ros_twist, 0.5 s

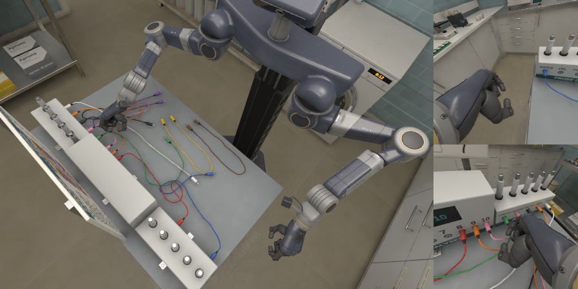R 528 -317 79, 25 34 -91, 70 -71 -7, 9, tips 18 30 107, 18 65 108, 6 43 74, -10 40 66, -21 39 59. L 437 402 130, 24 -34 -91, -82 -58 0, 10, tips 17 -29 106, 18 -64 108, 7 -44 74, -10 -40 66, -21 -39 60. Base. Camera 685 279 982, -40 -26 -88, -68 73 10

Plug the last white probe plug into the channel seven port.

right_twist: {linear: {x: -0.051, y: 0.226, z: 0.001}, angular: {x: -0.02, y: -0.06, z: 0.67}}
right_gripper: {position: 0.010}
right_thumb: {thumb_x: 0.000, thumb_y: 0.000, thumb_z: 0.000}
right_index: {index_x: 0.000, index_y: 0.000, index_z: 0.000}
right_middle: {middle_x: 0.000, middle_y: 0.000, middle_z: 0.000}
right_ring: {ring_x: 0.000, ring_y: 0.000, ring_z: 0.000}
right_little: {little_x: 0.000, little_y: 0.000, little_z: 0.000}
left_twist: {linear: {x: 0.000, y: 0.001, z: 0.000}, angular: {x: 0.00, y: 0.00, z: 0.00}}
left_gripper: {position: 0.010}
left_thumb: {thumb_x: 0.000, thumb_y: 0.000, thumb_z: 0.000}
left_index: {index_x: 0.000, index_y: 0.000, index_z: 0.000}
left_middle: {middle_x: 0.000, middle_y: 0.000, middle_z: 0.000}
left_ring: {ring_x: 0.000, ring_y: 0.000, ring_z: 0.000}
left_little: {little_x: 0.000, little_y: 0.000, little_z: 0.000}
cmd_vel: {linear: {x: 0.000, y: 0.000}, angular: {z: 0.000}}
